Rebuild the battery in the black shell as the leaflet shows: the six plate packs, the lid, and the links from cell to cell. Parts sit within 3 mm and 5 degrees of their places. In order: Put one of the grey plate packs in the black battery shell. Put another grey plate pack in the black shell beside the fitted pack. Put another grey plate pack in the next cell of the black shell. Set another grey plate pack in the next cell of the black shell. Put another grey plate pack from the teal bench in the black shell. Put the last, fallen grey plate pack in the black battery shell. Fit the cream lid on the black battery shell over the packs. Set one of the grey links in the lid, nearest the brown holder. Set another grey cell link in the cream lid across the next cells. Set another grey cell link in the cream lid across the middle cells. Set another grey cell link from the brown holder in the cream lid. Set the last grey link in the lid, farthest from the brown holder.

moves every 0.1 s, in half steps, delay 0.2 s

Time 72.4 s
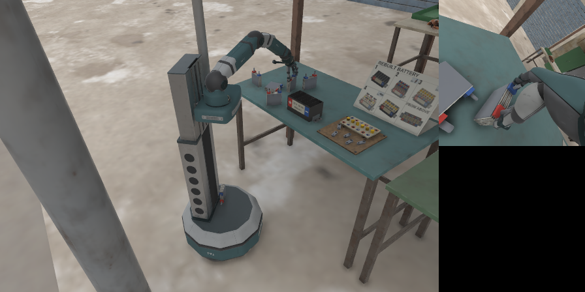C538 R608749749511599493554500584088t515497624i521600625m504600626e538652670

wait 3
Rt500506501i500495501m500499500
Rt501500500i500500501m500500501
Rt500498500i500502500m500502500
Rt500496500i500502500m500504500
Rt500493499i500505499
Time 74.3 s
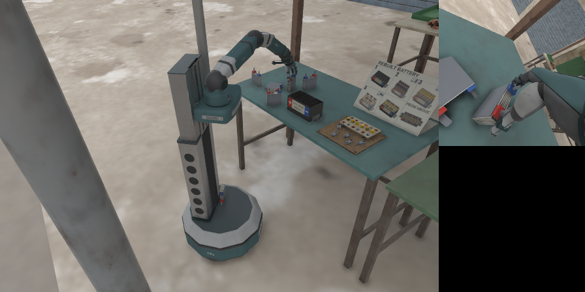C538 R608748749515599492549500587096t515487623i521606624m504606626e538651670

R474446462516522508500
R458466439525536514500
R445484421534548520500
R437492407540554525500
R430496398544558527500
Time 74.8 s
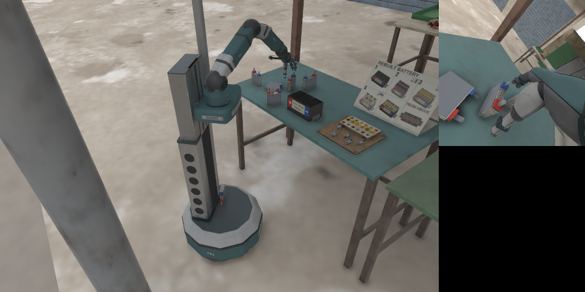C538 R600737739507600505567491574096t515487623i521606624m504606626e533634663

R428500394547558527500
R428504399547554527500
R432506404547550527500
R439508416542542524500
R452506434533532518500
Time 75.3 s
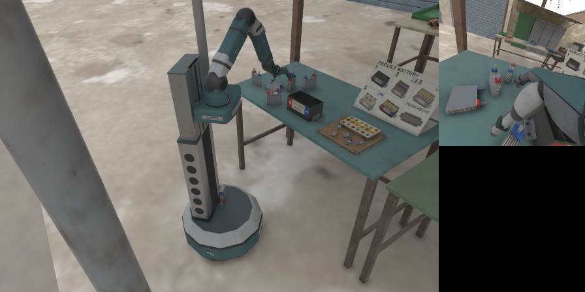C538 R580735713497588548596490524096t515487623i521606624m504606626e525617650

R469510458522522513500
R486522481510512507500
R495522494502504503500
R499510498
R499502498500500500500
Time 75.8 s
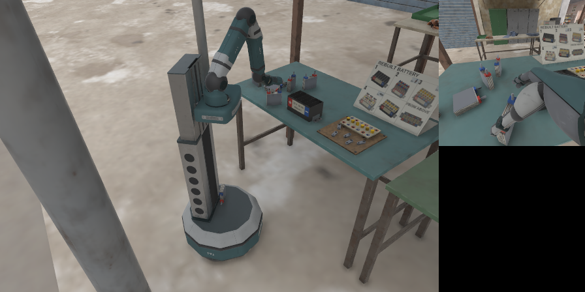C538 R571738701500574567600500501096t515487623i521606624m504606626e526616648

hold
hold
hold
R501510502
R501522502
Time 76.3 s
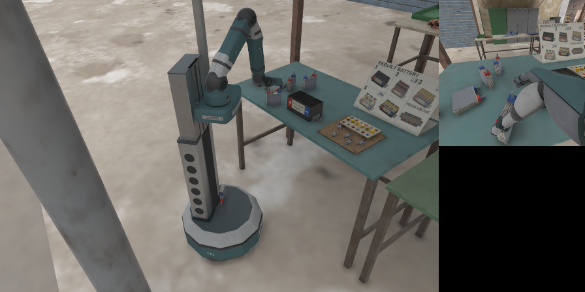C538 R571739701500574567600500500096t515487623i521606624m504606626e527617649

R501536502
R500544500
R500540500
R500528500
R499514498
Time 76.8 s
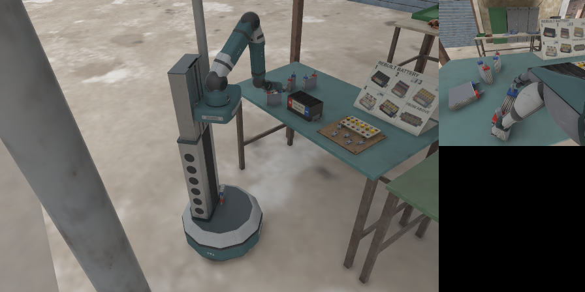C538 R571748701500574567600500501096t515487623i521606624m504606626e532625654

hold
hold
Rt500505502i500492502m500495500
hold
Ri500493501m500496500
Rt500506501i500501500m500495500
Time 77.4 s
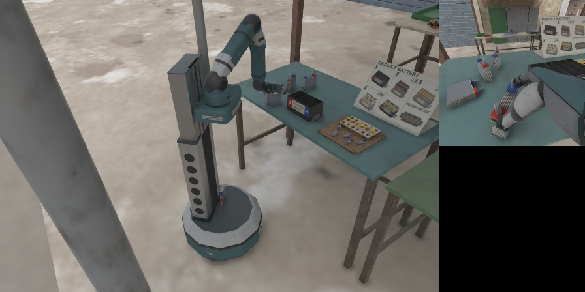C538 R571750701500574567600500501096t516490624i521601625m504604626e533626655

Rt500504501i500499500m500499500
Rt500509502i500495501m500498500
Rt499513503i499492502m500496501
Rt499514503m500495501
Rt499513502i500492501
R501500502494496499500
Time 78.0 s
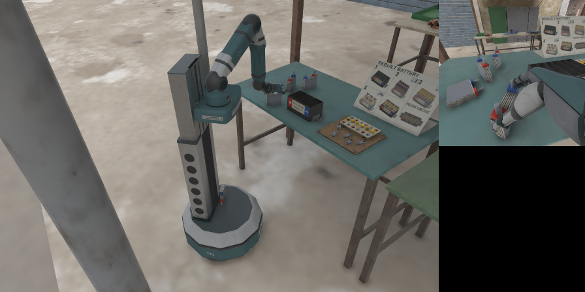C538 R571750701500574567600500501092t516493625i521600626m504602626e533626655

R502498503484490499500m501494500
R502496503473482497500
R502494506466474495500
R500494507462470493500
R502494506464466492500
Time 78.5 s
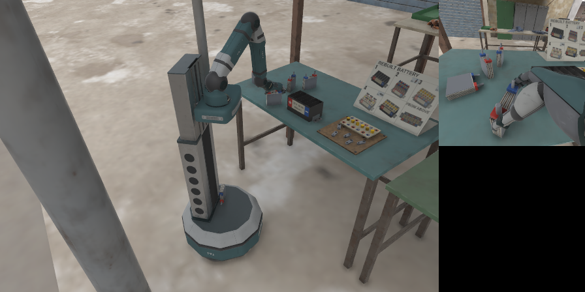C538 R571750702493585552599500513091t517494625i521599625m504601626e530622652

R501494504466464490500
R499496506467462489500
R498496507471462487500t496512502
R496496505475462486500
R498498504481470487500
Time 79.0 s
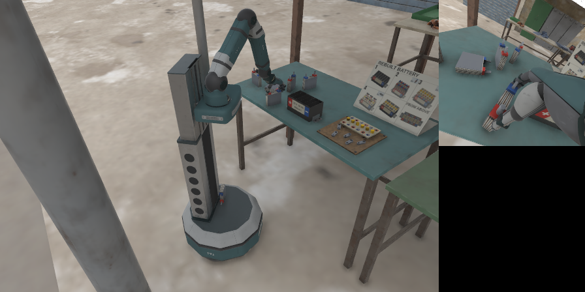C538 R571749702490598520589500546090t516495625i521599625m504601625e527618651

R497498502487478492500
R497498502492488496500
Rt500510501i500491502m499498500
hold
hold
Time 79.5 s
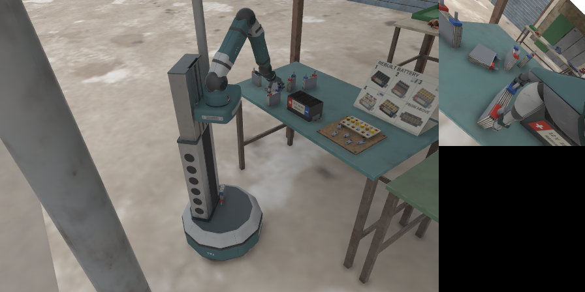C538 R571749702494600507580500561089t514496625i521599625m505600625e526617651

hold
hold
R497500502
hold
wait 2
Rt500505501i500496501m500499500
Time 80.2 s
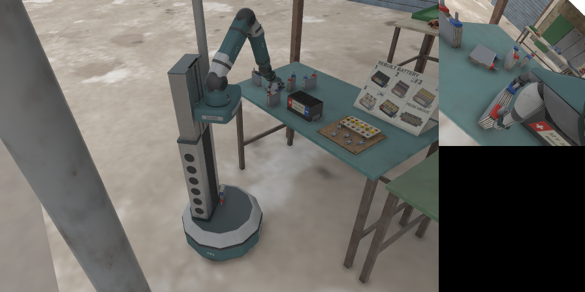C538 R571749702494600508580500561089t514496625i521600626m504600625e526618651

Rt501500500i500499500m500500501
Rt500498500i500502500m500502500
Rt500496499i500502500m500504500
R498500501500500500500t500494498i500504499m500506499
Ri500504499m500505500
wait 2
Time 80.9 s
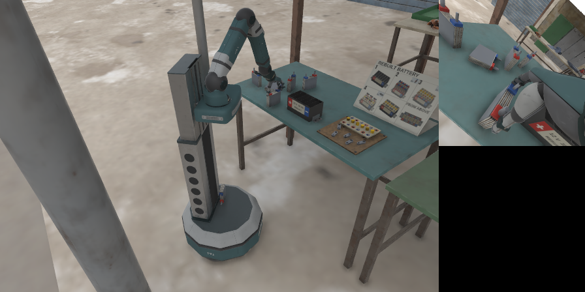C538 R570749702494600508580500561096t514490623i521604625m504605625e525618651

Rt501499500
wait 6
R500498500
R500494500
R500484500
R500472500
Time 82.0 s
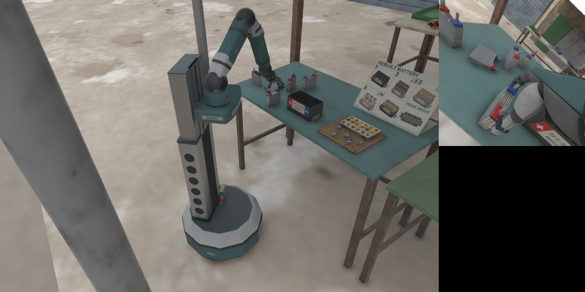C538 R570749702494600508580500561096t515488623i521605624m504607625e525617651

R500458500
R499456498
R499464498
R500478500
hold
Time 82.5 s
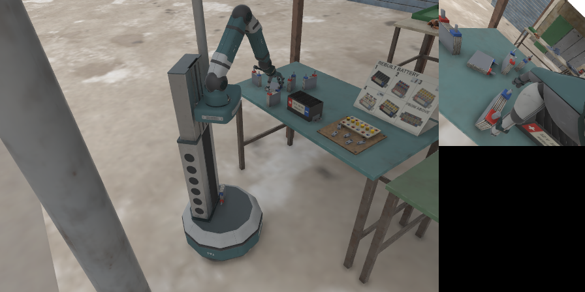C538 R570739702494600508580500561096t515488623i521605624m504607625e520611646

hold
hold
hold
hold
R502500499
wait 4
R504494512499496498500t500508502i500496501m500495500
R512484531498492497500t500518502i500488501m500487500
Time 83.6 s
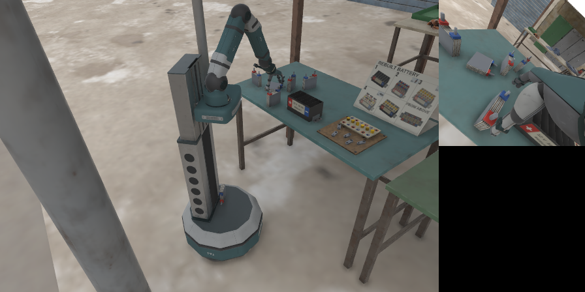C538 R571738702494600508580500561096t515488623i521605624m504607625e520611645

R524476557495486496500i500489500
R533472580494482495500t500511500i501492499m500488500
R535484588492480493500t500510499i501491499m500488500
R531506586494480492500t500511500i500488500m500488500
R527542582495480494500t500512500i500488500m500488500
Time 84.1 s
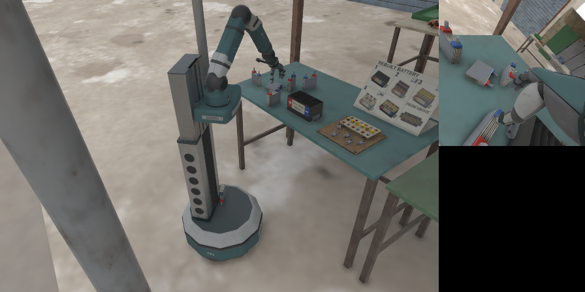C538 R577733716497600503572500570070t515506625i521591625m504591625e520613649

R524572577495482494500t500511500i500488500m500488500
R520588567498486494500t500501500i500498500m500499500
R515590554498488494500t501510498i500492499m500496499
R508570531499492496500t500499500i500498500m500498500
R502546513t500510498i500492499m500494499
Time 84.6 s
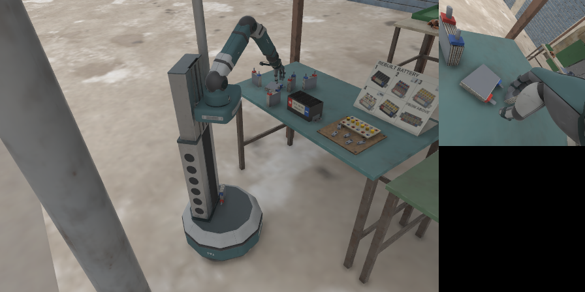C538 R584749737503600497559501580042t515519624i521576625m504577625e528630664

R500522503t499499500i500499500m500497500
Rt500506499i500496499
Rt500496501i500502501m500501501
R499500498t500503500i500498500m500499500
R499502498t500496501i500502501m500499500
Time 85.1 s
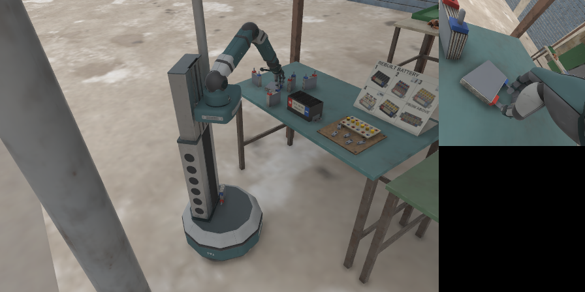C538 R585757740504600497557500582030t515526623i521569625m504572625e531640669

R500508500
R500516500
R500524500
R499530498
R499532498
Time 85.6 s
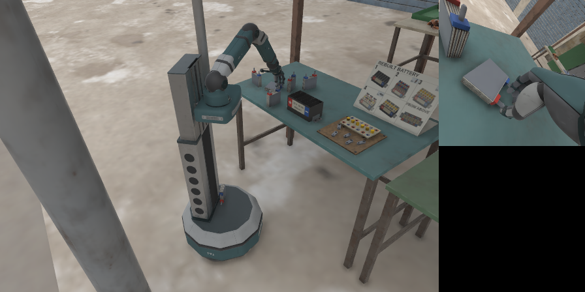C538 R585760740504600497557500582033t515523624i521571626m504571625e532641669

R500530500
R500524500
R502518499
R502510499
hold
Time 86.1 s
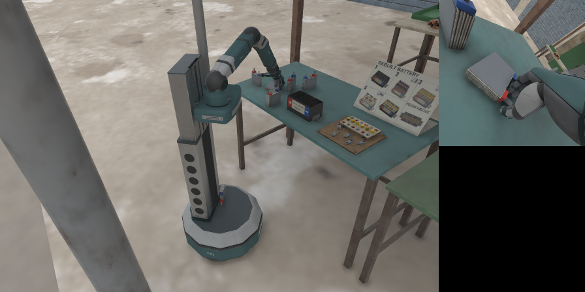C538 R585768739504600497557500582034t515522624i521571626m504571625e534647671

R499500498
hold
Rt500505500i500494500m500495500
hold
Rt500505500i500494500m500495500
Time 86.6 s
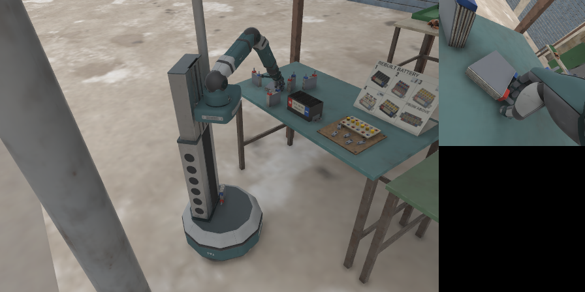C538 R585768739504600497558500582031t515523624i521570626m504570625e534648672

Rt500504500i500494500m500495500
Rt500504500i500494500m500495500
Rt500504500i500493500m500495500
Rt500504500i500493500m500495500
Rt500504500i500493499m500495500
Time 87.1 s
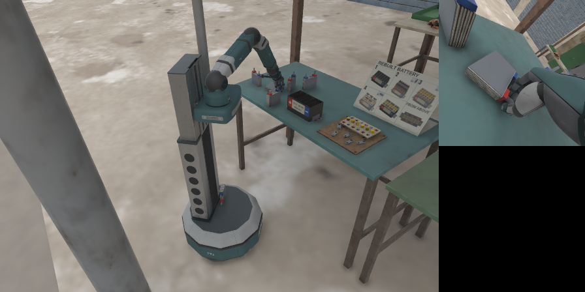C538 R585768739504600497558500582017t516530624i521561626m504562625e534648672

Rt499504500i500497499m500495500
Rt499505500m500495500
Rt500501500i500497499m500499500
Rt501511496i499490496m500497497
Rt502521491i498483493m501493495
Rt503527488i498480491m501491495
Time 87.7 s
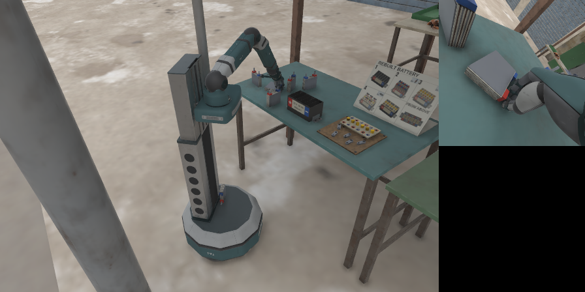C538 R585768739504600497558500582007t515534625i521557626m504557626e534648672

Rt502520492i499485494m501494497
Rt502518493i499486495m500494498
R498496501t501520492i497484494
R498490501t502518493i499486494
R497484502
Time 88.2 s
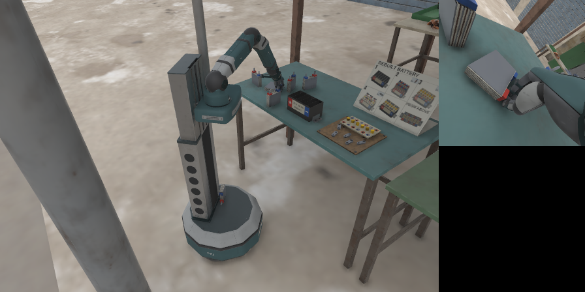C538 R585769739504600497558500582004t516536624i521555626m504556625e534648672

R495478504
R495476504
R495476504t502521491i499485493
R494474505501500502500t502524490i498483492m501494497
R492472506t503526488i498481491m501493496
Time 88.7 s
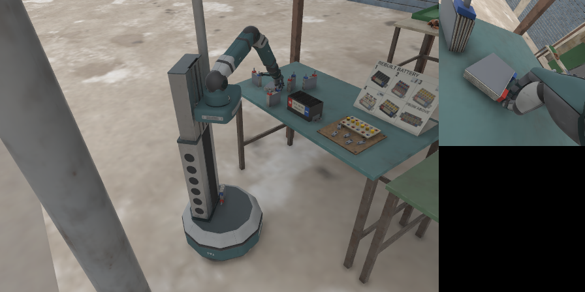C538 R584764740504600497557500582004t516536624i521555626m504555625e532644671

R491476504t503525489i499480491
R491478504m500496498
R489478505501500502500
R490478507i497484493
R489480508t499492503i498504501m499502503
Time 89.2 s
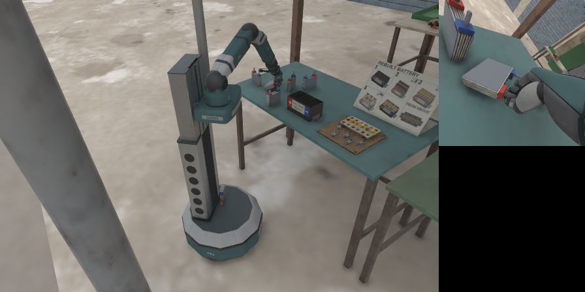C538 R582759741503600498557500582000t516544621i523551624m505550622e531641670

R488482507501500502500m499501503
R486482508t500500501i500497499m500503502
R487482509500500503500t502515494i499489496m500499498
R487482509501500502500t504527488i498483492m501495496
R487482509501500502500t504526488i498483492
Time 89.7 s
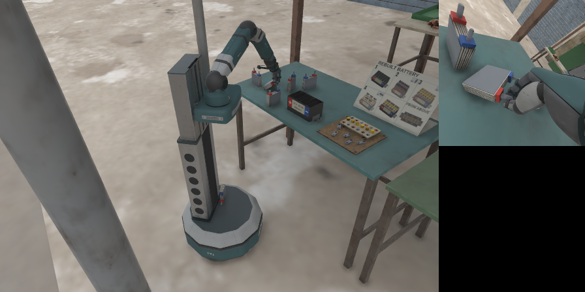C538 R579753743502600499557500582000t515538624i521554625m504552625e528637669

R486484508501500502500t504521490i500484492
R487486509501500502500
R489490508t500494503i496502501m499503502
R494494505t502504499i496496498m500499500
Rt503515493i496488494m500495498
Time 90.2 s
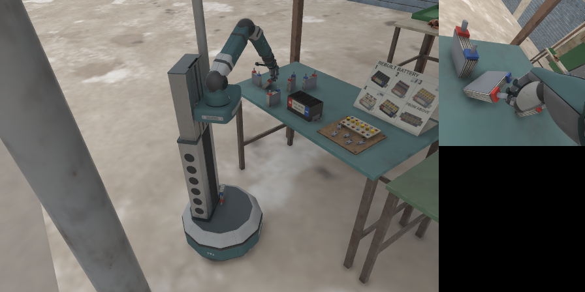C538 R576749746500600500557500582000t515547621i524549624m505551623e526635669

Rt504521490i498483492m500493497
hold
Ri500483492
Rt506517492i500484493m501495498
R498502504501502502500t504499501i501502501m500510502
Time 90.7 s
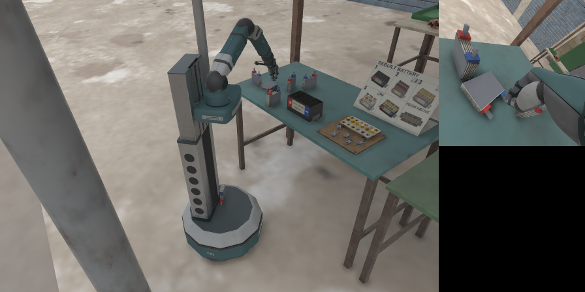C538 R575749746500600500557500582000t512547621i519551625m503551624e526634669

R496504508502506503500t501468506i502533504m500537504
R494506509505508504500t501450504i502548501m500550502
R495506511506508505500t501452500i499543498m501537500
R495506511505508506500t501468496i498526496m501519498
R494506512505508506500m501509498
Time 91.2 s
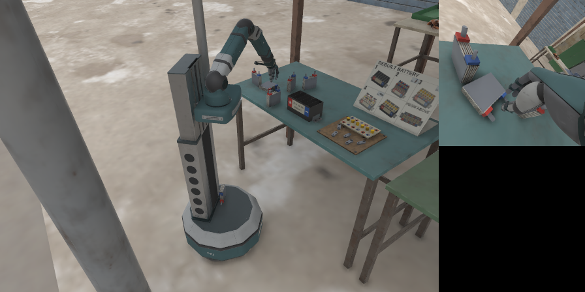C538 R574750748498600503561499579065t514510627i524588628m503593628e525636670

R494506512506508505500t500493498
R495506514506508505500
R495506514506508505500
R495506514506508505500
R494508512505508506500
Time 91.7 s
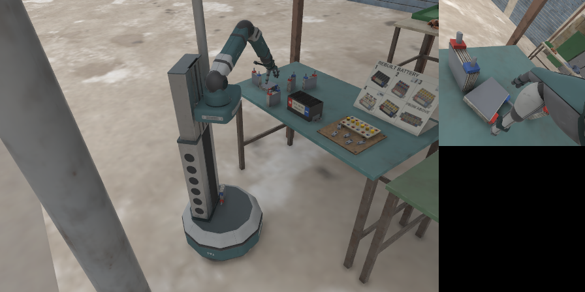C538 R573752752493599507566499575096t515488623i522603625m504606626e525638672

R494508512505508506500
R494506512506508505500
R495504514506508505500
R494506512505508506500
R495508511504508505500
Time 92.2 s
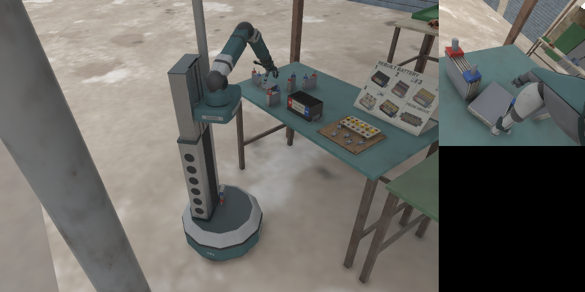C538 R571754755488598513572499569096t515488623i522603625m504606626e525640674

R497506510505506504500
R496504508504504502500
R498500504501502502500
hold
hold
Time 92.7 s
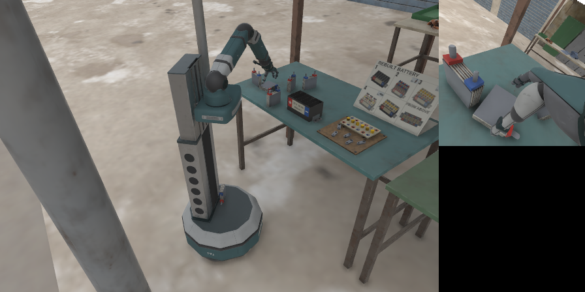C538 R570755759485597518576500565096t515488623i522603625m504606626e525643675

R499500498
hold
hold
R500500500
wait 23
R500508500
R500516500
R500524500501502502500
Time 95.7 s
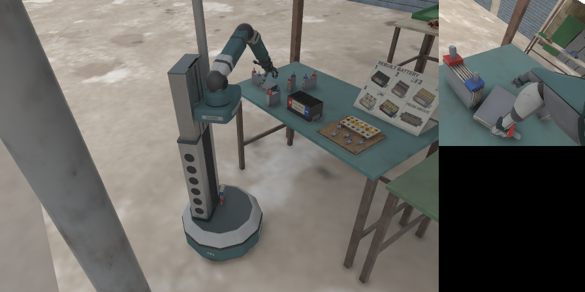C538 R570755759485597518576500565096t515488623i522603625m504606626e525643675

R500528500
R500526500
R500526500
R500524500
R499522498
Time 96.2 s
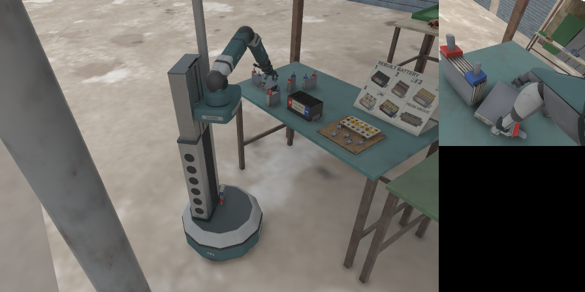C538 R570762759484597519577500564096t515488623i522603625m504606626e526648677

R499518498
R500514500i500502499
Ri499502499
R499504498
hold
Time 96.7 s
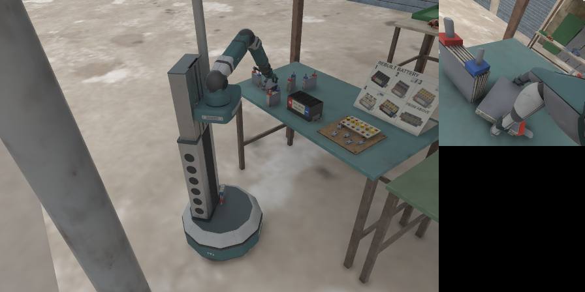C538 R570767759484597519577500564096t515488623i522605625m504606626e527651678

Ri500502499
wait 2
Rt500505502i500499501m500495500
hold
Ri500499500
Rt500502501i500496501m500501500
Rt500508502i499492502m500498500
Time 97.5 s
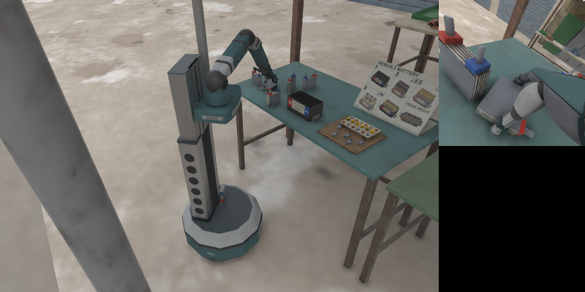C538 R570767759484597519577500564096t515488623i521605624m504603626e527651678

Rt500514503i499489503m500496500
Rt501519504i499488503m500494500
hold
R502502499500498497500m500495501
R502502496496494495500
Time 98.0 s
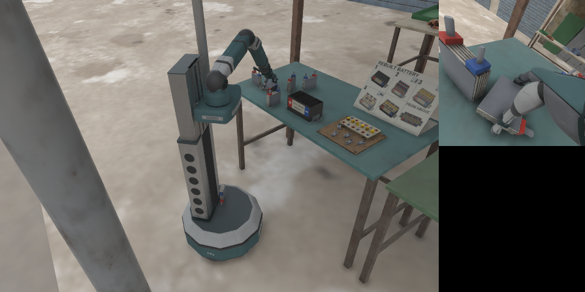C538 R570767759484597518577501564096t515488622i521603625m504602625e527651678

R503502490494490492500i500488503
R502502486492484489500
R503502483488480487500t495518504i500486503m500495500
R501502482488478487500
R501504482489476485500
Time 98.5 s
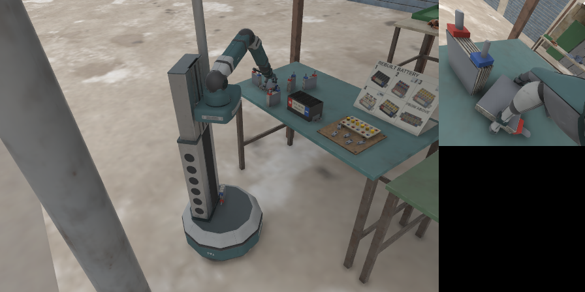C538 R570767757488599512570500571096t518489623i521605624m504603626e527651678

R501504482489476485500
R500504480489476485500
R500504480491476484500
R500504480491476484500
R500504480491476484500
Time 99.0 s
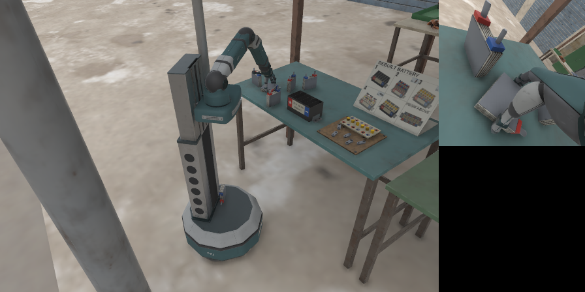C538 R571767752502600499552499586096t515492624i521604624m505603626e527648677

R500504480491476484500
R501504477491476484500
R501504477493478483500
R499506478493478483500
R501506482494480485500
